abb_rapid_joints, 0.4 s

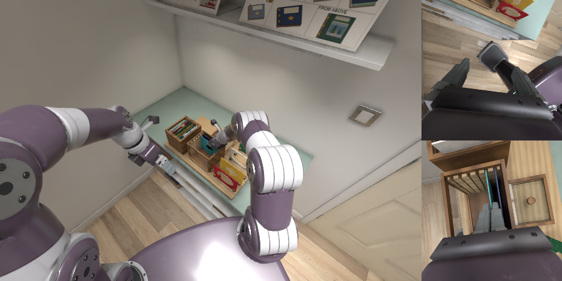R joints 13 32 59 57 80 23 64, 574 -219 961, 49 28 -82, 49 -87 0, 7. L joints -17 12 -5 123 20 50 131, 356 36 1211, -3 -27 -96, -80 -58 19, 94. Torso joints 839. Base. Camera 15 -26 1710, 60 -21 -77, -33 -95 0
T_ROB_R: MoveAbsJ [12.9,32.1,59.2,57.4,79.9,23.1,63.9], vmax, fine, tool0;
T_ROB_R: g_MoveTo 7.0;
T_ROB_L: MoveAbsJ [-17.2,11.6,-5.4,123.0,20.2,49.7,131.1], vmax, fine, tool0;
T_ROB_L: g_MoveTo 94.0;
Set_torso [838.9];
Set_base [0.0,0.0,0.0];

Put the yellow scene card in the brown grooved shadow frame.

T_ROB_R: MoveAbsJ [13.0,28.9,57.3,61.4,77.6,23.3,66.4], vmax, fine, tool0;
T_ROB_R: g_MoveTo 8.5;
T_ROB_L: MoveAbsJ [-17.2,11.5,-5.4,123.1,20.2,49.7,131.1], vmax, fine, tool0;
Set_base [0.0,-0.3,0.0];
